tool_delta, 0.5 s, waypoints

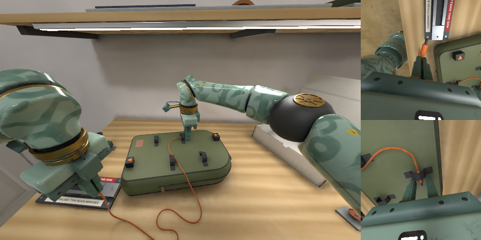R 30 338 411, 0 100 0, -14 0 99, 25. L -195 278 149, 0 100 0, 34 0 94, 2. Base. Head 0 32. Camera 1255, 0 53 85, 100 0 0

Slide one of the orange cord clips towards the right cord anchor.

R500500501500500500475 L500500500500500500498 B500500500
